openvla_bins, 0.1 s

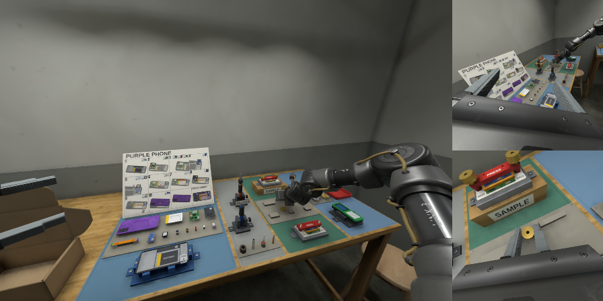R 293 247 798, 0 37 93, 100 0 0, 24. L -373 104 324, 64 -17 75, 70 53 -48, 110. Base. Camera 509, 0 -95 -31

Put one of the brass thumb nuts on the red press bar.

131 117 119 128 126 127 38 128 128 128 128 128 128 255 128 128 128
